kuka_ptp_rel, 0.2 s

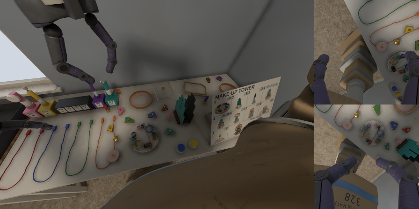R joints 166 -14 -140 80 -4 80 -74, 324 -19 467, 1 -3 -100, 37 -93 3, 32, tips 0 -25 146, 0 24 146. L joints 141 32 -114 124 -70 37 -41, 309 230 321, 0 0 -100, 76 -65 0, 126, tips 0 75 146, 0 -74 147. Torso joints 526. Base. Head -29 52. Camera 85 -34 609, 54 -30 -79, -48 -88 0

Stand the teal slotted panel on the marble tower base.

R: PTP_REL {A1 -3.55, A2 3.79, A3 5.15, A4 3.27, A5 -24.04, A6 -4.92, A7 -0.84}
R: GRIP(32.2)
L: PTP_REL {A1 -0.02, A2 0.05, A3 -0.03, A4 0.02, A5 0.00, A6 -0.05, A7 -0.04}
